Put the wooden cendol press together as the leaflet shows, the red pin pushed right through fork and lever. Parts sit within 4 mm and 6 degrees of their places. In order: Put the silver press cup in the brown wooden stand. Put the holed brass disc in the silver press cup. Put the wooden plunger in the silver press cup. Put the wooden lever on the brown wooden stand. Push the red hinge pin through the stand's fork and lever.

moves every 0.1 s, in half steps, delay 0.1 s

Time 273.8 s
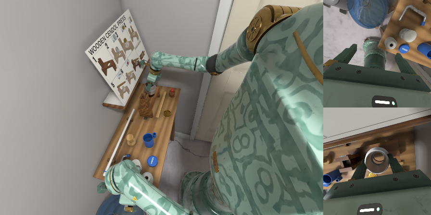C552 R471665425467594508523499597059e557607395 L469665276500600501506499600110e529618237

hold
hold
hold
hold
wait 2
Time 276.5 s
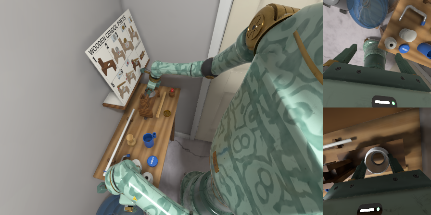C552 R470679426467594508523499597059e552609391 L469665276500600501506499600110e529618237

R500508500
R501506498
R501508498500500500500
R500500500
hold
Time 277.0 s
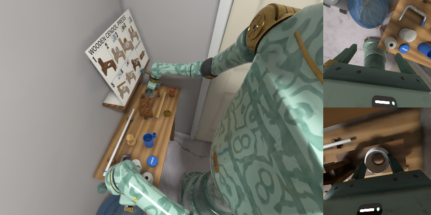C552 R470680426467594509523499597059e551609391 L469665276500600501506499600110e529618237

hold
hold
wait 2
R501500498500500500519
hold
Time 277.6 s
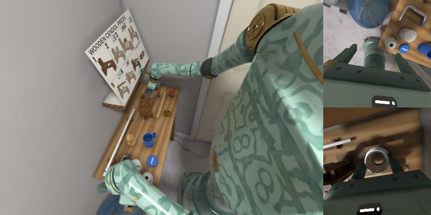C552 R470680426467594509523499597059e551609391 L469665276500600501506499600110e529618237

hold
hold
R502496500
R510482498
R521466495500502500493
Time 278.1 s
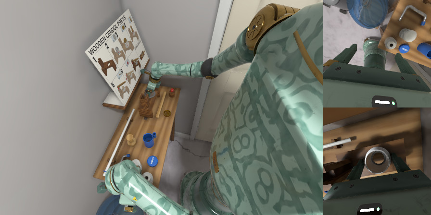C552 R470680426467594509523499597078e552609391 L469665276500600501506499600110e529618237

R542468485500506498500
R558480475500510498500
R568502458499512496500
R569522448499516496500
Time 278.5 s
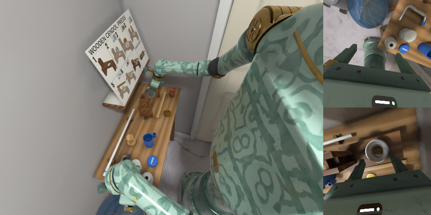C552 R478674423468594510527499596071e563610392 L469665276500600501506499600110e529618237

R569540437497518495500
R563548432497518495500
R559552432497516495500
R553552433497516497500
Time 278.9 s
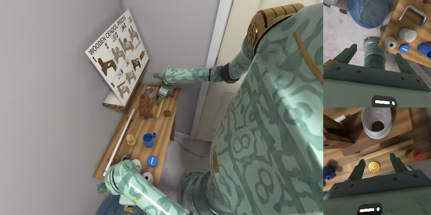C552 R492681411472595512538499593071e576614386 L469665276500600501506499600110e529618237

R544544446497514497500
R531530461500510498500
R515516480500504498500
hold
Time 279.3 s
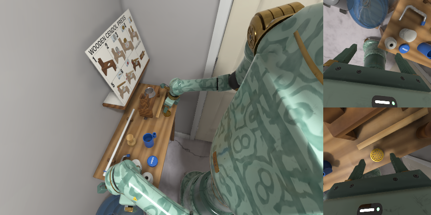C552 R501690400475596513547500588071e583618378 L469665276500600501506499600110e529618237

R500500500
hold
hold
hold
hold
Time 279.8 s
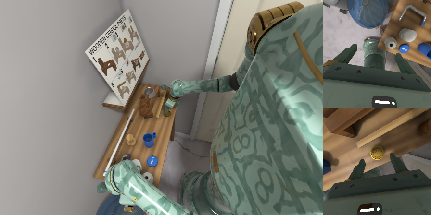C552 R502691399476596513547500588071e583618377 L469665276500600501506499600110e529618237

R494520501
R491538504
R489548505
R489544507
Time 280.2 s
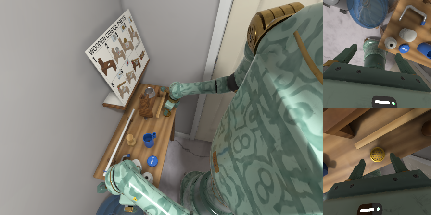C552 R500696400476596513547500588071e581618377 L469665276500600501506499600110e529618237

R491540504
R491532504
R494518501
hold
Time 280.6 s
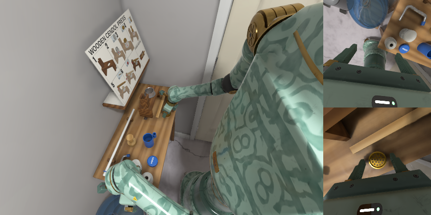C552 R498704401476596513547500588071e575619376 L469665276500600501506499600110e529618237

hold
R502500500500500500460
R502500500500500500460
R500500500500500500460
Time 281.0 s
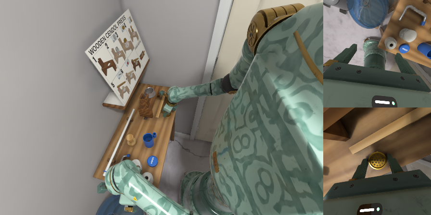C552 R498705401476596513547500588050e574620376 L469665276500600501506499600110e529618237

R500498500500500500490
R500498500500500500490
R500500500500500500490
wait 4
R499478502500498500500
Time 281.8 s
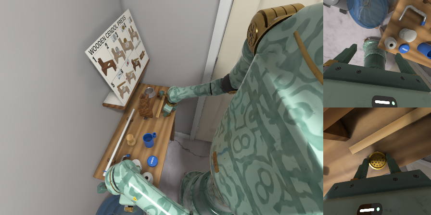C552 R498705401476596513547500588050e574620376 L469665276500600501506499600110e529618237

R495454505
R485428516500494500500
R478416526500492500500
R466408535500488500500
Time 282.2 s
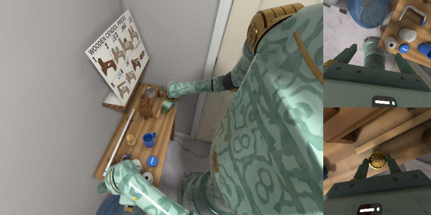C552 R496694403475596513544500590050e577618378 L469665276500600501506499600110e529618237

R457410542500486500500
R450414548500484500500
R447422551500484500500
R439432554500484500500e439476536
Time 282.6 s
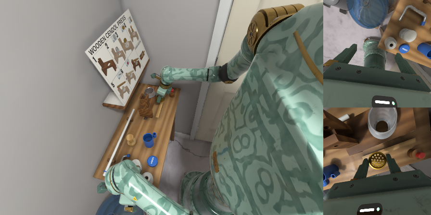C552 R487676412474596510535500594050e572614387 L469665276500600501506499600110e529618237

R436444555500486500500
R437466553500488500500
R445486545500490502500
R463508532500492502500
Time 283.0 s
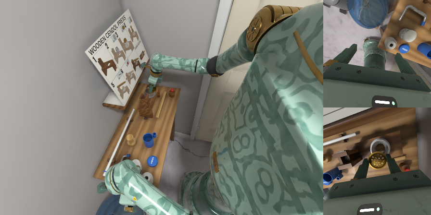C552 R474667423474596507526500597050e559609393 L469665276500600501506499600110e529618237

R478520518
R491518506502498501500
hold
hold
